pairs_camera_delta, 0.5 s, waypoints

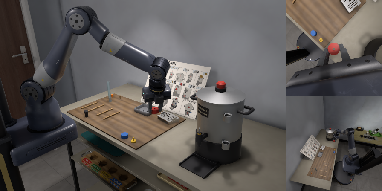R 51 60 1127, -4 72 69, 97 -14 20, 35. Base. Camera 1460, -6 -92 -38

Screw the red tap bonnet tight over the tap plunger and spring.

position x=+40 y=-10 z=-38 rotation rx=+0.1 ry=+2.3 rz=+0.7 grip=-34 | base forward=+0 left=+0 turn_left=+0.0
